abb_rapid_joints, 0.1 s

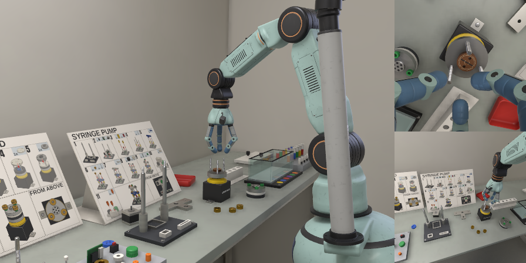R joints 15 7 109 2 57 -17, 403 -106 1084, 0 -1 -100, 100 3 0, 29, tips 0 -24 145, 18 11 144, -19 11 144. Torso joints 290. Base. Camera -259 1156 1340, 51 -85 -13, -86 -52 1
MoveAbsJ [14.7,7.1,109.1,1.6,57.2,-17.4], vmax, fine, tool0;
g_MoveTo 28.7;
Set_thumb [0.0,-24.2,145.0];
Set_index [18.4,10.6,144.5];
Set_middle [-18.7,10.9,144.5];
Set_torso [289.7];
Set_base [0.0,0.0,0.0];

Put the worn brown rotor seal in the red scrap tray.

MoveAbsJ [13.6,7.9,109.0,1.6,56.1,-14.5], vmax, fine, tool0;
g_MoveTo 39.6;
Set_thumb [0.0,-28.3,146.7];
Set_index [24.0,14.2,146.9];
Set_middle [-24.3,13.5,146.9];
Set_base [-0.2,0.1,0.0];
